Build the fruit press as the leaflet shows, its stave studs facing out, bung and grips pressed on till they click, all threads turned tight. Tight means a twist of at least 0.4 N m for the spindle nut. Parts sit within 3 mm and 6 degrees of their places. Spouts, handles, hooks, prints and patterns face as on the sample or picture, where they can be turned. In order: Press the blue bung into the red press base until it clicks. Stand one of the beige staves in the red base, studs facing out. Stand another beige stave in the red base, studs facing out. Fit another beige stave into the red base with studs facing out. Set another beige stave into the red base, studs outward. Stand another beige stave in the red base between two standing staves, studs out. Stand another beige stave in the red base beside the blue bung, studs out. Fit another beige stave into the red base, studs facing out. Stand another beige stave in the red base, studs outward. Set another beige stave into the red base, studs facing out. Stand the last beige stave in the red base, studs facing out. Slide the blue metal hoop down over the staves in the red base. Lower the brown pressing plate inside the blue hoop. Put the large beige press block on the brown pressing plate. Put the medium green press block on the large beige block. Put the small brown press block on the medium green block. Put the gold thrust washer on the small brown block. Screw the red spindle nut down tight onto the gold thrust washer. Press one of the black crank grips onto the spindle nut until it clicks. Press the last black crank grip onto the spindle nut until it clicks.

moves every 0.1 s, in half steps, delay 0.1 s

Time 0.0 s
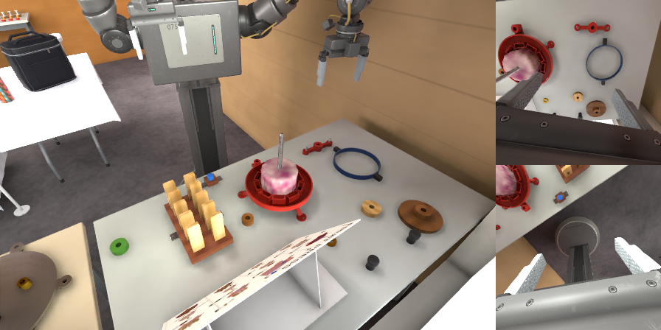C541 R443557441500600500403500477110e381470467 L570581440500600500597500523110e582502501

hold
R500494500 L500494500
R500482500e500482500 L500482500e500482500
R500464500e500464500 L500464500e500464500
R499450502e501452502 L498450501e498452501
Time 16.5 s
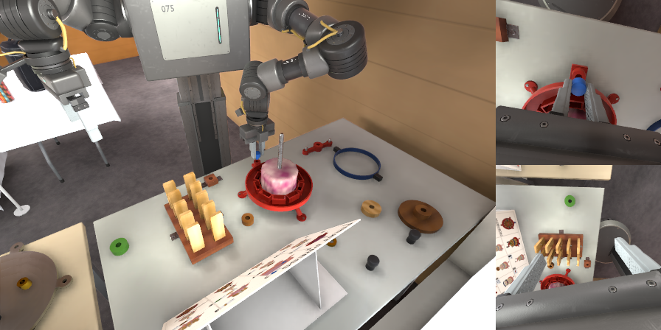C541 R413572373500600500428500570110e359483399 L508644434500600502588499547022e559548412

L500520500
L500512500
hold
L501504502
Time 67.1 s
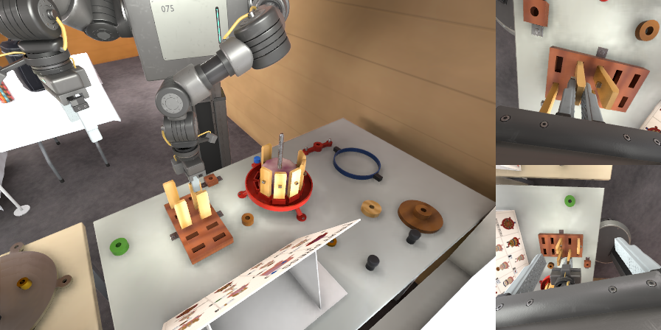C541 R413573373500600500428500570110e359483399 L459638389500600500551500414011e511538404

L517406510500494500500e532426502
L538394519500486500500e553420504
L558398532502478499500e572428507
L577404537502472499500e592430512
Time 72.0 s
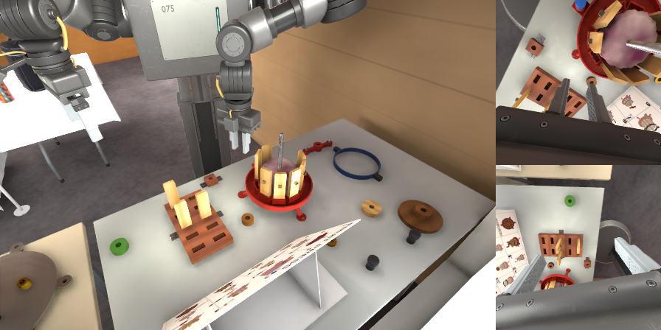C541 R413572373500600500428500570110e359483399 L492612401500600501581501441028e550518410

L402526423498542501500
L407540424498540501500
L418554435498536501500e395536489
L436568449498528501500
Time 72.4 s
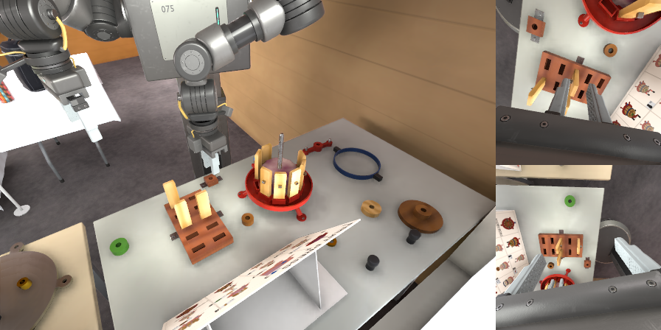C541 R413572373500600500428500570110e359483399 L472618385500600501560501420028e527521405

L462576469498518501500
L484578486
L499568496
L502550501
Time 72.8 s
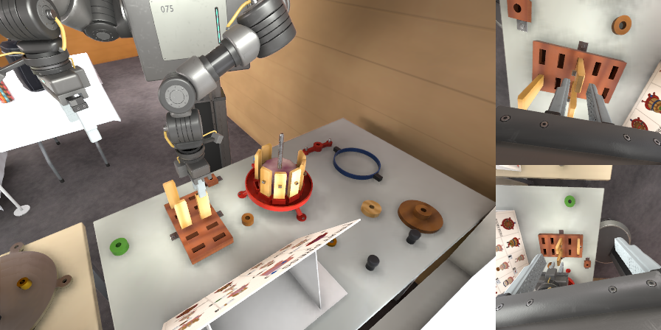C541 R412573373500600500428500570110e359483399 L465633379500600501551501414028e513532404

L502532501498500501472
L500516500
L500506500
hold
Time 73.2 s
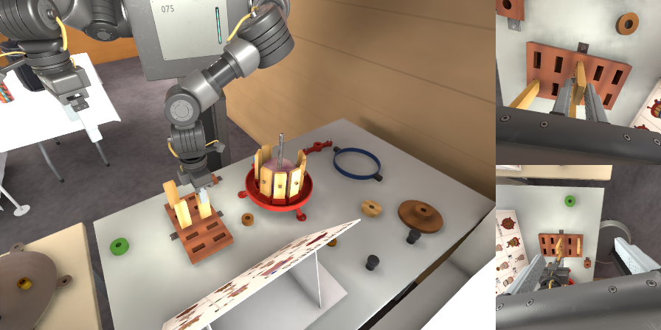C541 R413572373500600500428500570110e359483399 L465639379500600500551500414013e512537404

hold
hold
hold
hold
L501484502
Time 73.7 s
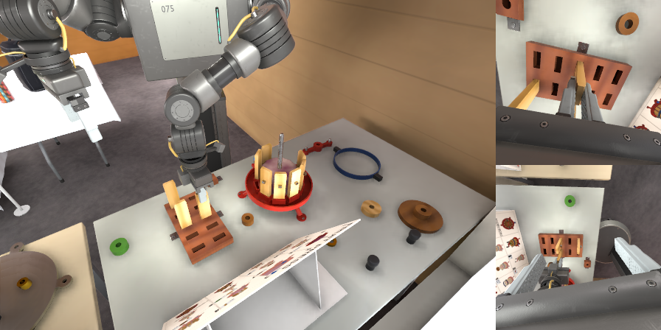C541 R413572373500600500428500570110e359483399 L465639379499600500551500414011e513538404

L501464502
L503430503500502500500e511442501
L509402510500506500500
L522388529500514500500
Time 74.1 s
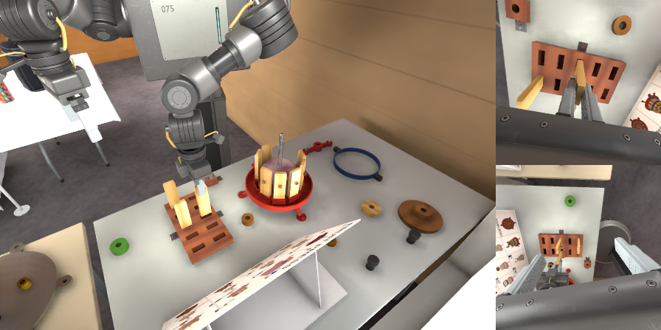C541 R413573373500600500428500570110e359483399 L466632380500600500551500414011e514532404

L536392548500524500500
L553404564502534499500
L566418573502540499500e577420524
L578432580502546499500e585426531
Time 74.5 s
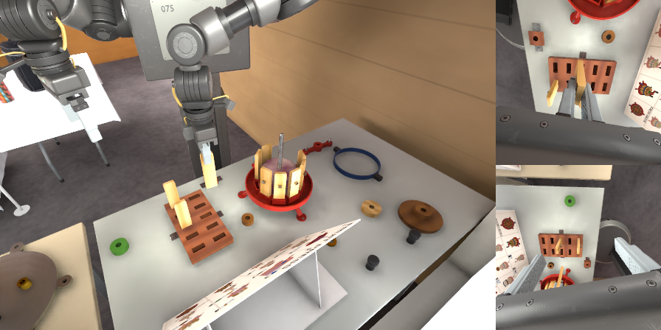C541 R413572373500600500428500570110e359483399 L474608390500600499534500406011e525514406

L586442580502550499500
L596452577502554499500
L604462571502554499500
L611472563502556499500
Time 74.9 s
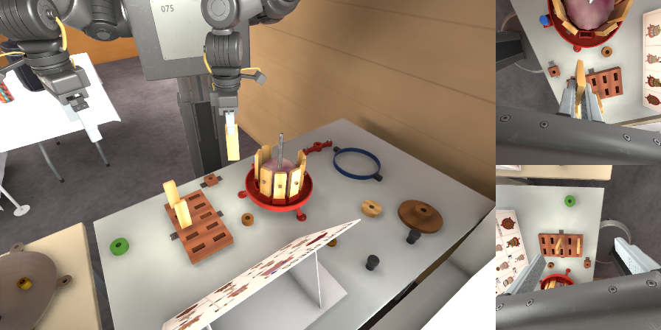C541 R413572373500600500428500570110e359483399 L492597405500600499499499400011e544501413

L617478557502558499500e608476562
L621484548502558499500e613482571
L623492539501556498500
L620502529501552498500
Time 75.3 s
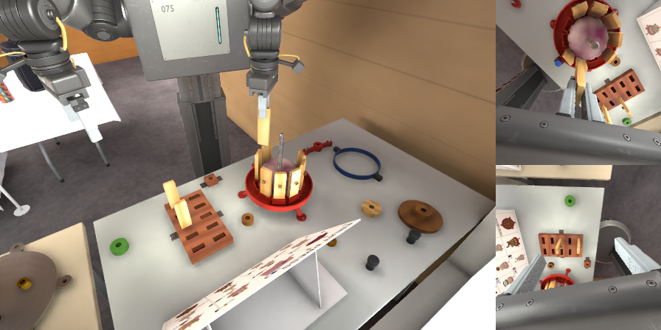C541 R413573373500600500428500570110e359483399 L515592416499600500460500408011e567496426

L610510522502546499500
L580514511500532500500
L549518505499520498500
L521512500
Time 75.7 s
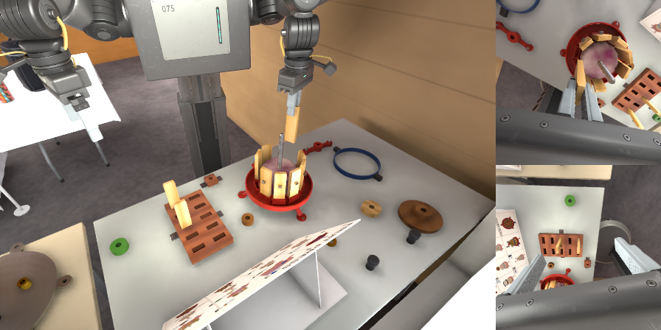C541 R413572373500600500428500570110e359483399 L535594420499600500437500423011e586500440

hold
hold
hold
hold
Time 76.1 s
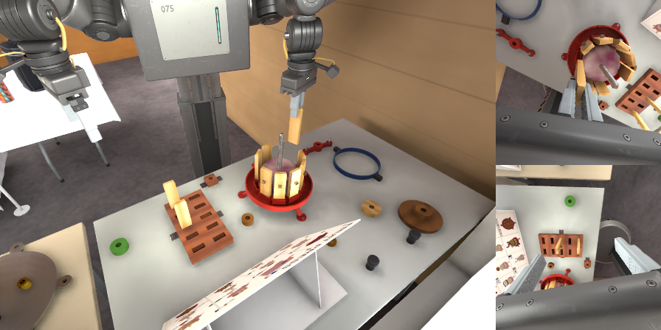C541 R412573373500600500428500570110e359483399 L536596420501600500435501424011e588502441

L501516502
L498536501
L498560501e498540476
L500578500e498554471
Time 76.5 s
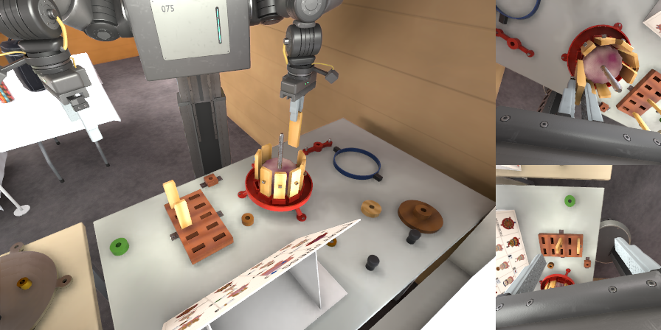C541 R413572373500600500428500570110e359483399 L536600420500600500435501424011e588504439

L500588500e498566469
L500588500e501570473
L500576500e499562480
L501562502e498552486
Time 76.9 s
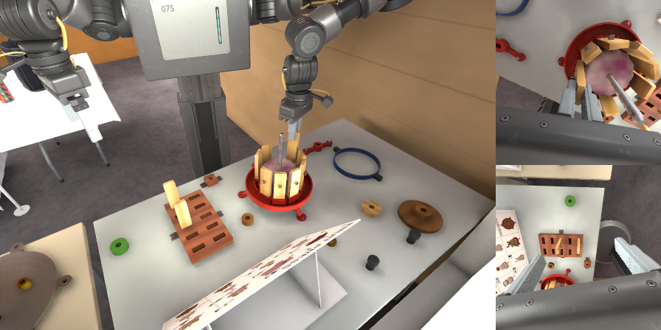C541 R413572373500600500428500570110e359483399 L536618420500600501435501424011e587517433

L501548502e502538491
L500536500
L500530500
L500528500
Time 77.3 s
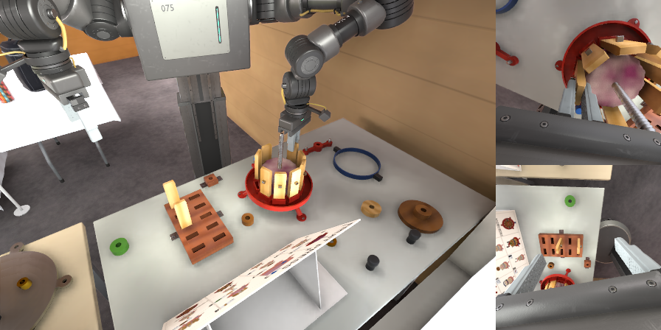C541 R413572373500600500428500570110e359483399 L536627420500600500435500424011e587526431

L500516500
L500506500
hold
hold
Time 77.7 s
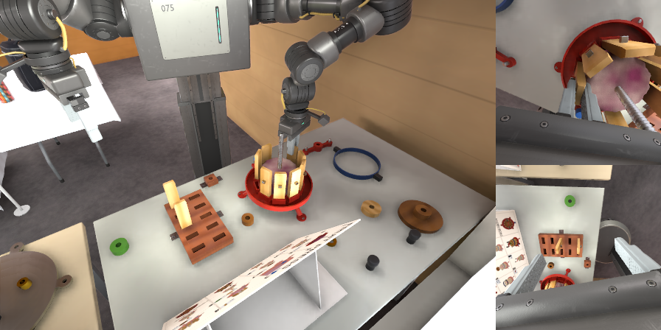C541 R413572373500600500428500570110e359483399 L536630420500600500435500424011e587529430

hold
L500502500500500500514
hold
hold
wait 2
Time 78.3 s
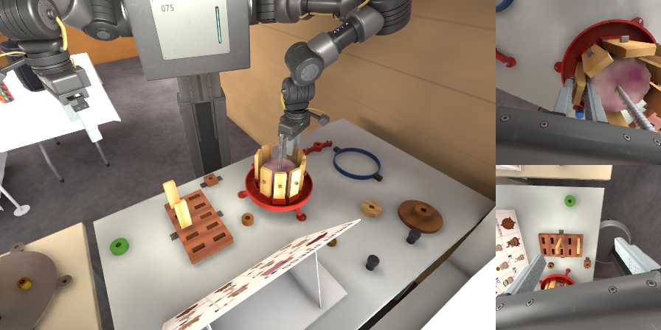C541 R413572373500600500428500570110e359483399 L536630420500600500435500424025e587529430

hold
L500488500
L500472500
L498454499500500500503
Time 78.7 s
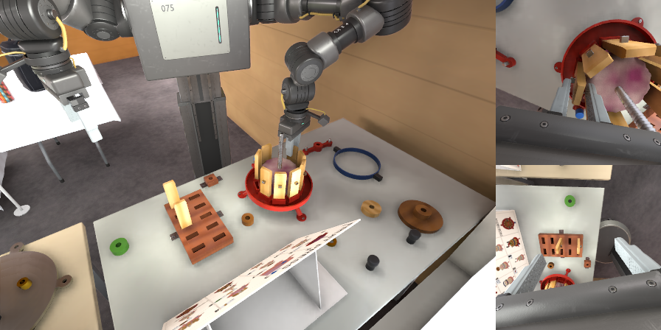C541 R413572373500600500428500570110e359483399 L536630420500600500435500424025e587528430

L494438500500502500500
L470434496498516499500
L437444488497534497500e437446459
L403460479495552495500e405456435
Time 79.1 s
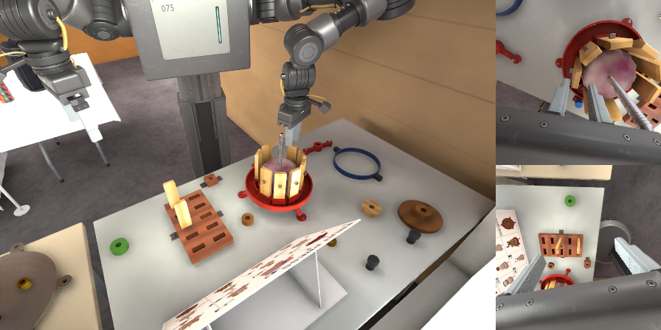C541 R413572373500600500428500570110e359483399 L534619420500600499432500427028e585520431

L382474470495564495500e382470427
L371484461493572496500e373482429
L373492454491574496500e374492441
L376498447489576499500e386502455
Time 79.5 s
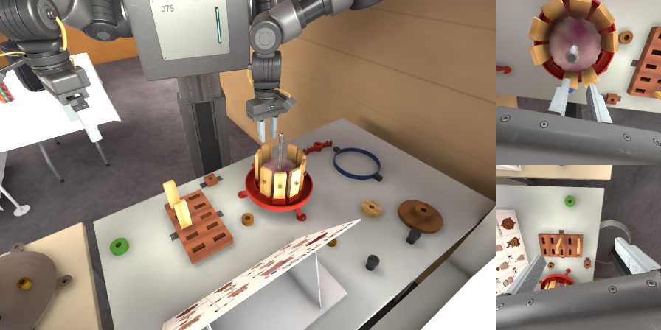C541 R412572373500600500428500570110e359483399 L512612414503600495408500461028e563513417

L378504442490576501500e399508465
L380508433490576503500
L384512426490576503500
L387516419490576503500
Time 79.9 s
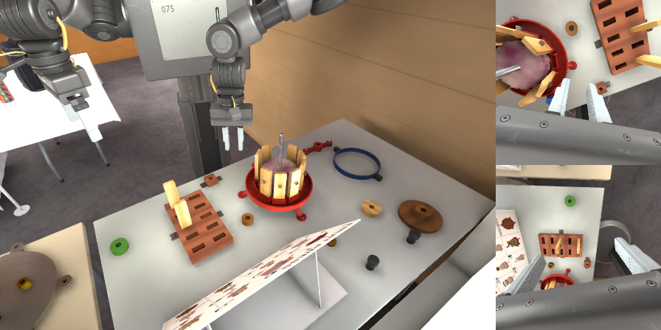C541 R413572373500600500428500570110e359483399 L487613402498599488401500514028e541514409

L394520415491574505500e430524486
L401526411491572507500
L408534407492570508500
L420544414492562508500
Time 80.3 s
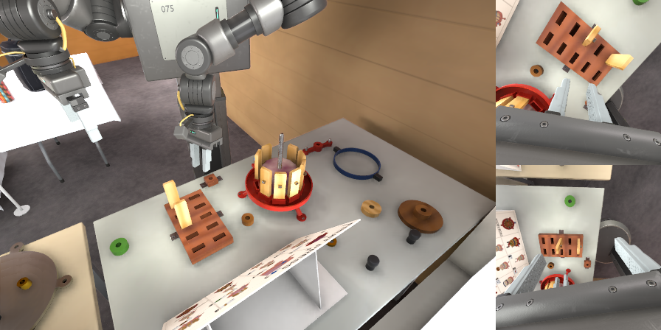C541 R413572373500600500428500570110e359483399 L465617386489598486421500562028e526519405

L444550430493546506500
L467560457495528504500
L488570480497514503500
L500568494499504502500
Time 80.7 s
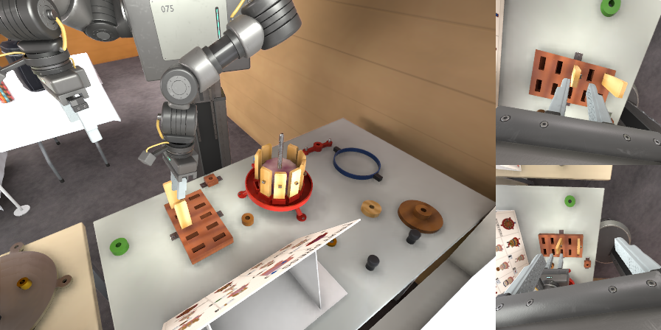C541 R412573373500600500428500570110e359483399 L451627372480597488447500585028e514529404

L506554498
L504534499500498500472
L502518499
hold
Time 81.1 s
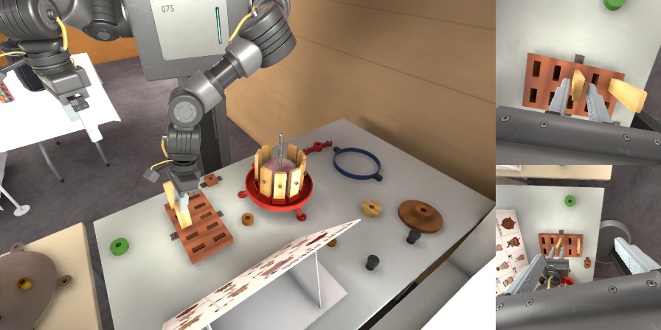C541 R413572373500600500428500570110e359483399 L451638371479597488449500586027e513537404

hold
hold
hold
hold
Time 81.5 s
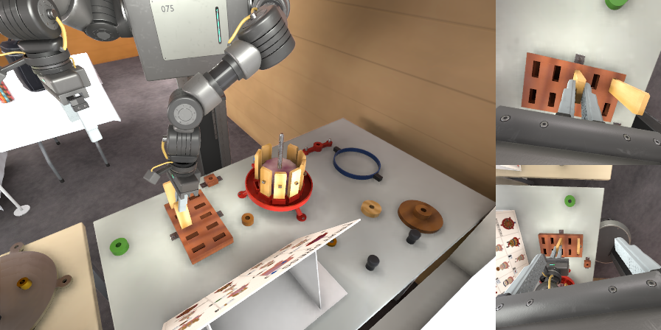C541 R413572373500600500428500570110e359483399 L451638371479597488449500586011e513538404

hold
L502482501
L502456501
L507416502500496500500
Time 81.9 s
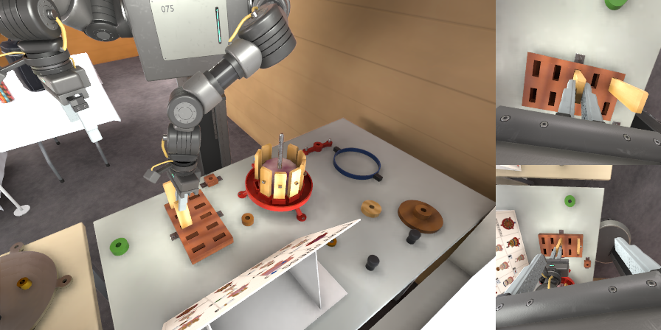C541 R413573373500600500428500570110e359483399 L452636371479597488448500586011e513537404

L515388510500488500500
L539378522500474500500
L564382536500458500500
L586396547501444502500
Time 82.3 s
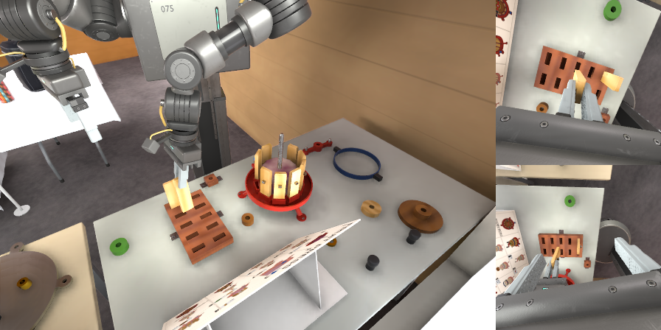C541 R412573373500600500428500570110e359483399 L457615374481597485438500578011e520522405

L597408552502436501500
L609420557502430499500
L613430562502426499500
L617442565502422499500e576440541
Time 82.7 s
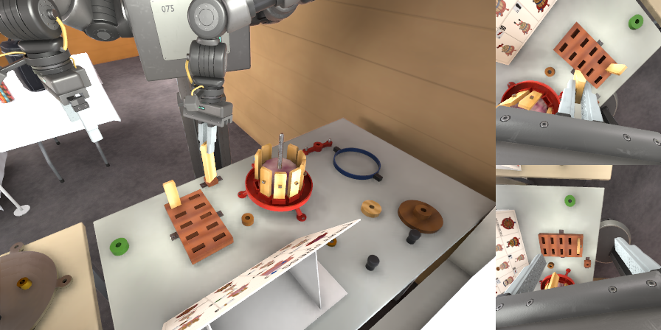C541 R413572373500600500428500570110e359483399 L477596385489597478410499543011e538508410

L620458569502422499500e570446543
L615484564502426499500e555454541
L603508559502432499500e541464534
L569528539502454499500e523490515
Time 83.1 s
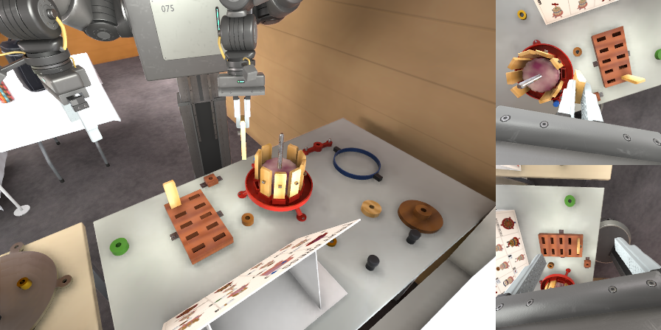C541 R413572373500600500428500570110e359483399 L500590398501597475400499492011e553497418

L534536520502476499500
L512528505
hold
hold
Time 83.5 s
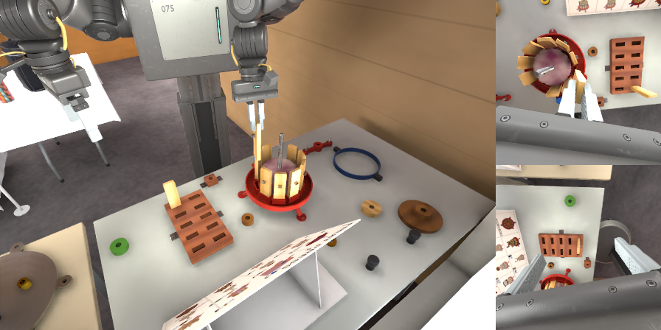C541 R413573373500600500428500570110e359483399 L507595402505597477403499476011e556498419

hold
hold
hold
L500516500
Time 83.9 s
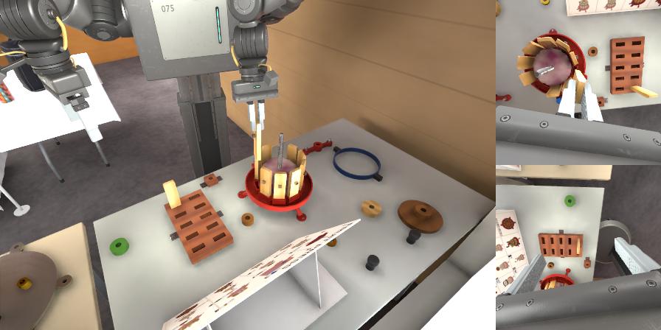C541 R413572373500600500428500570110e359483399 L507595402505597476403499476011e556498419

L501536502
L501562504
L501578502
L500588500
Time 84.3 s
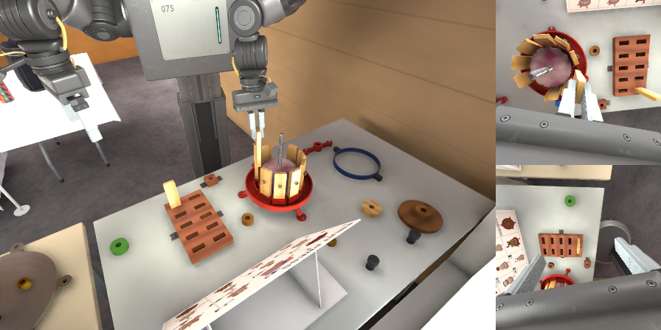C541 R413572373500600500428500570110e359483399 L507604402505597477403499476011e556503417

L500588500499500498500e486574473
L500578500e486564479
L500562500e490552486
L500546500
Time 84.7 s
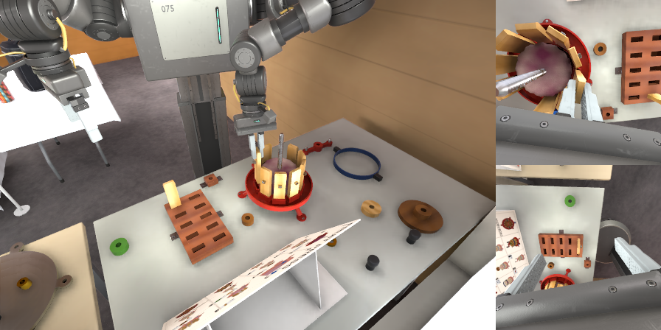C541 R413573373500600500428500570110e359483399 L507621402506597477403500476011e553519411

L501538502
L501530502
L500526500
L500518500
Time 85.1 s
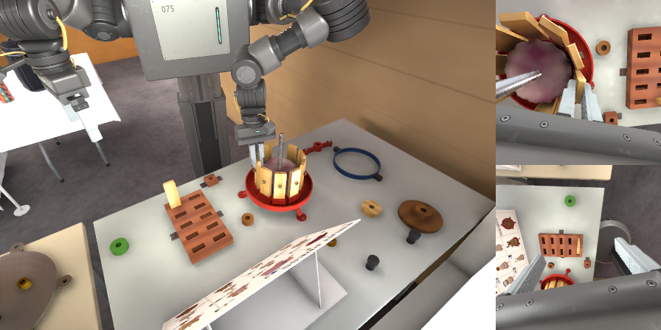C541 R413572373500600500428500570110e359483399 L507628402506597476403500476011e553526410

hold
hold
L501500502500500500514
hold
hold
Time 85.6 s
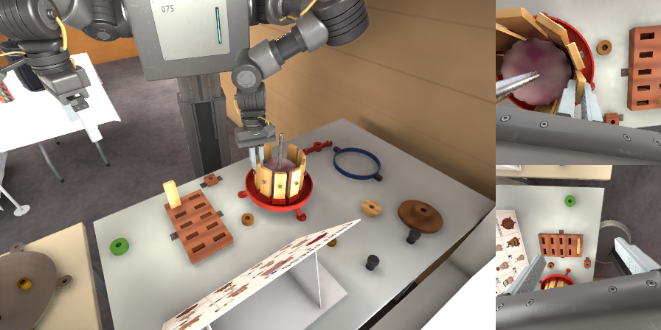C541 R413572373500600500428500570110e359483399 L507630402506597476403500477011e553528409

hold
hold
hold
L500498500
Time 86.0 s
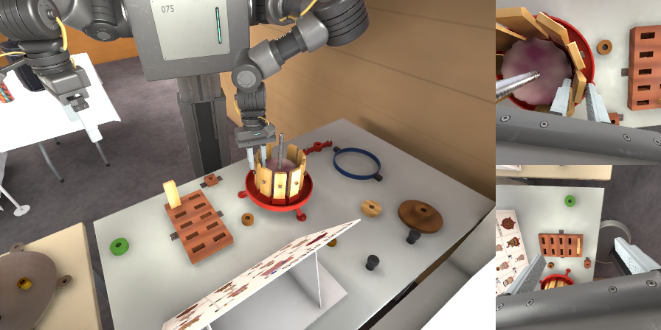C541 R413572373500600500428500570110e359483399 L507630402506597477403500477025e553528409

L500484500
L500466500500500500503
L496444499500502500500
L487430497500506500500
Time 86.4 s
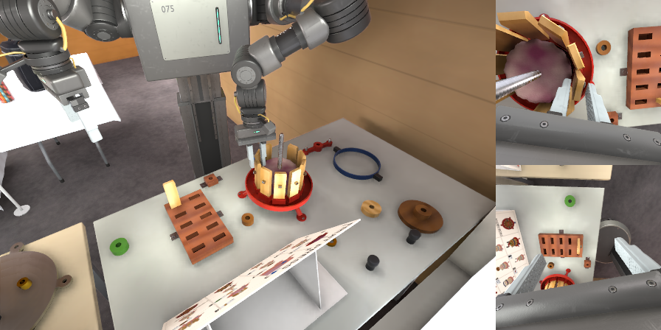C541 R413572373500600500428500570110e359483399 L507628402506597477403500476025e553526410

L459432493500522500500
L426446487500540500500e460454497
L395466481500556500500e439474488
L375482476500566500500e427492483
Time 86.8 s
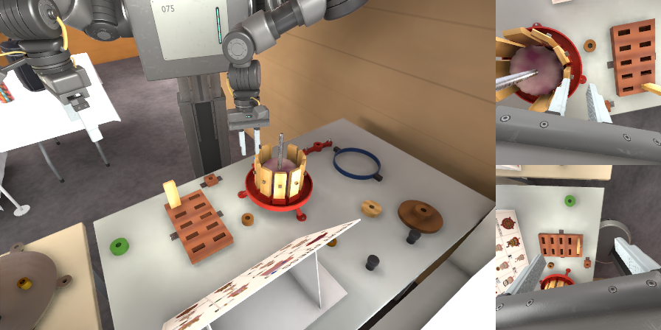C541 R413572373500600500428500570110e359483399 L502615401503597476401500487028e549515410

L365496477500572500500e418508481
L368506478500572500500e419518483
L368516480500572500500e419524485
L372522479501568502500e414532488
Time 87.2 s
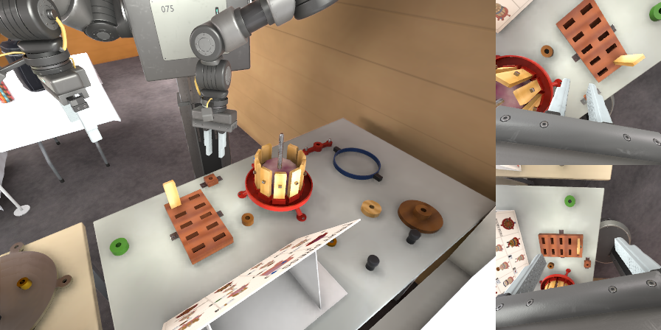C541 R413573373500600500428500570110e359483399 L473612396491597478408500539028e533515407

L372534481501568502500e412538491
L383544480499564502500
L407558486498550501500
L439568490498534501500
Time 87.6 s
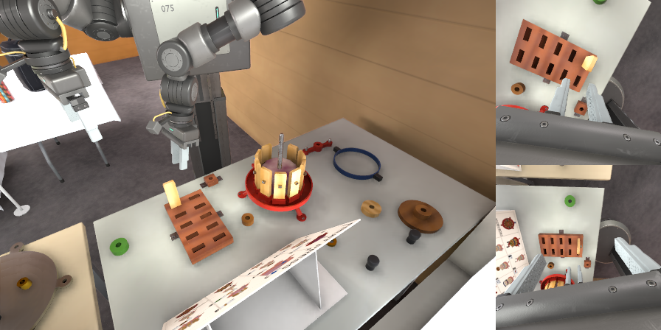C541 R413572373500600500428500570110e359483399 L448619392482597485436500576028e515522405

L470574496499518502500e479572498
L493572498e499580496
L502560499500500500500e506574498
L504540499500500500472e506554500
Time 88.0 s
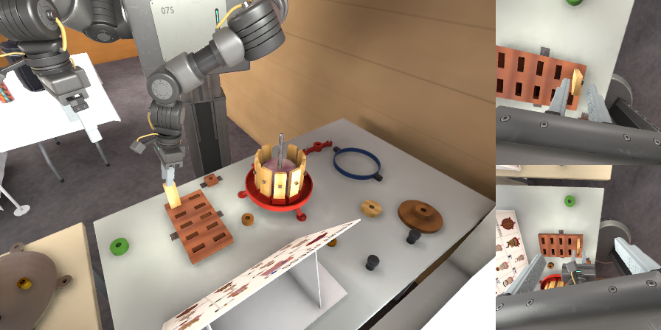C541 R412573373500600500428500570110e359484399 L439633391479597488449500586028e508536405

L501526502e504536501
L500510500
hold
hold
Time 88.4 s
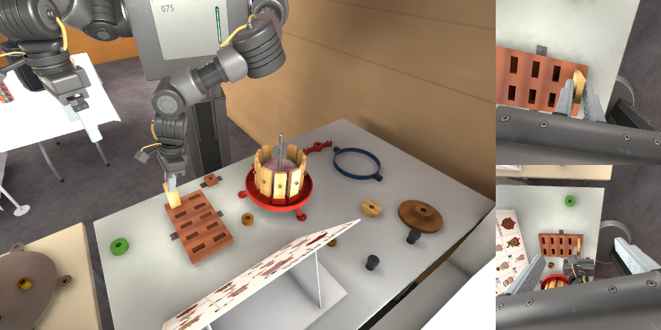C541 R413573373500600500428500570110e359483399 L439639391479597488449500586012e509544405

hold
hold
hold
L500482500
L502460501
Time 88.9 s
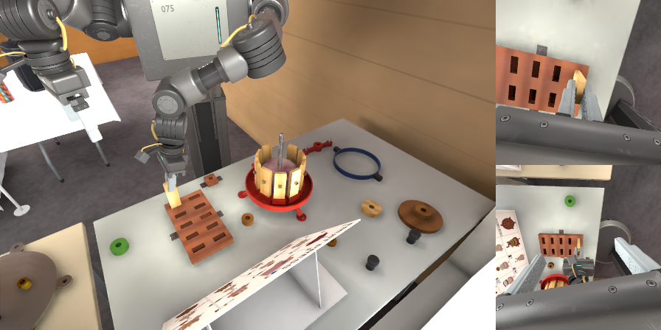C541 R413572373500600500428500570110e359483399 L440639391479597488449500586011e509543405

L507424504
L515398508500502500500
L540388516500508500500
L565392526500514500500
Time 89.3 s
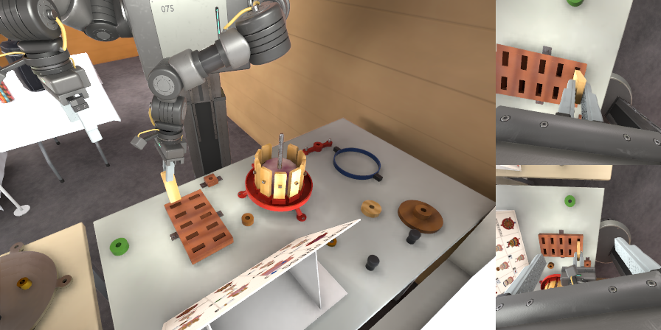C541 R413573373500600500428500570110e359483399 L441625391479597487449500586011e512534404

L590406533502518499500
L604424540502522499500
L614440543502524499500
L618452546502524499500
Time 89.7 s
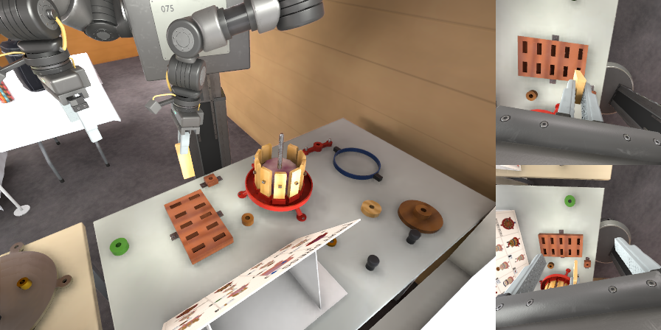C541 R413572373500600500428500570110e359483399 L457606397477597490460500591011e531519406

L621460548502524499500e626464542
L623468549502526499500e628470552
L626476550502528499500e629480562
L628482552502526499500e625492571
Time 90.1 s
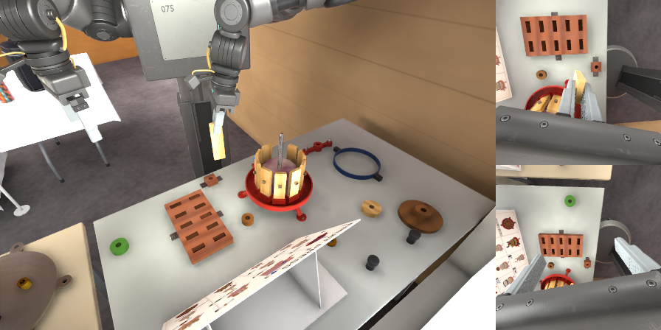C541 R413573373500600500428500570110e359483399 L481597407476597494476500597011e556511414

L630488551502526499500e627494583
L628494550502526499500e620504591
L621500550502526499500e609512595
L614504545501524498500
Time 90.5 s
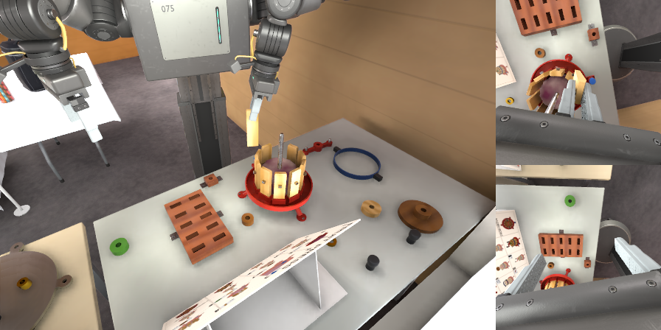C541 R413572373500600500428500570110e359483399 L507594417475597498494500600011e582510430

L584508535501518498500
L554510523502512499500
L525508510
hold
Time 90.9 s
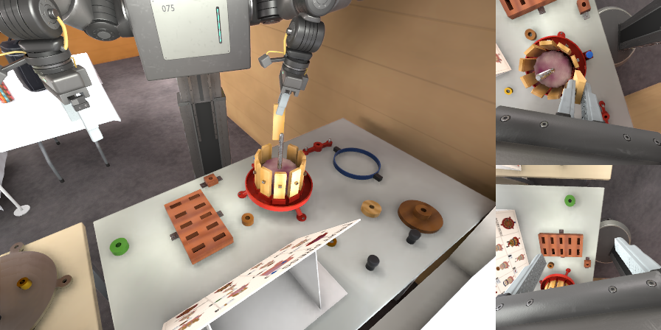C541 R413572373500600500428500570110e359483399 L525595424476597502507500600011e597513445

hold
hold
L501500502
L501508502
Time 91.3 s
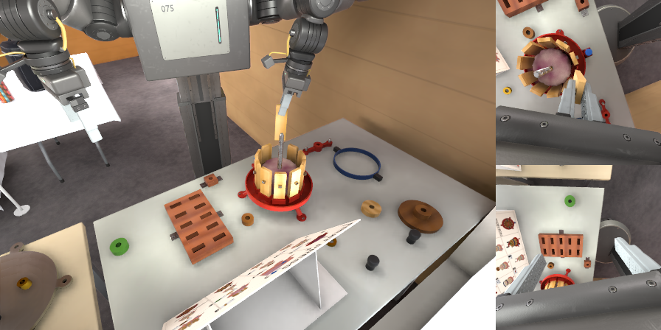C541 R413573373500600500428500570110e359483399 L526596424476597503508499600011e597514446

L500524500
L500546500
L500570500
L500584500e499558482
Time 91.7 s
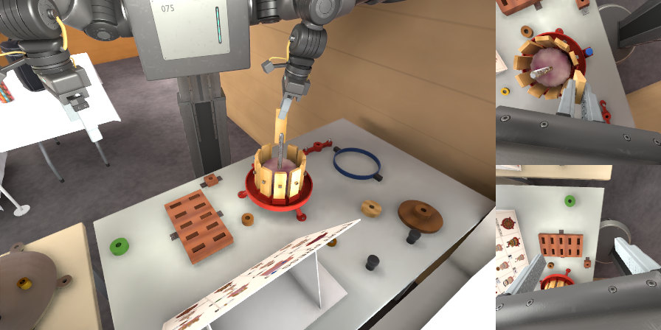C541 R413572373500600500428500570110e359483399 L526600424476597503508499600011e598518445

L500590500e497560482
L500584500498500499500
L500570500
L500554500
